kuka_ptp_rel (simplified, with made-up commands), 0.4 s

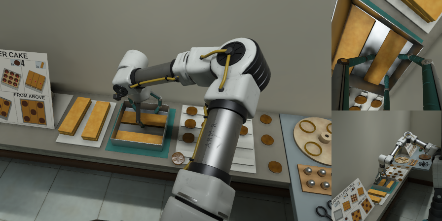R joints 117 20 -125 104 97 -59 80, 625 -41 825, 12 -2 -99, 99 -4 12, 81, tips 0 -47 199, 41 24 199, -41 23 199. Torso joints 275. Base. Camera 8 -210 1610, 64 9 -77, 11 -99 -2

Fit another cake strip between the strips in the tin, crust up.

PTP_REL {A1 -0.85, A2 2.27, A3 0.24, A4 5.28, A5 -11.74, A6 -0.45, A7 8.72}
GRIP(60.8)
SET_thumb({thumb_x 0.0, thumb_y 6.4, thumb_z 0.0})
SET_index({index_x -7.8, index_y -4.1, index_z 0.0})
SET_middle({middle_x 7.2, middle_y -4.2, middle_z 0.0})
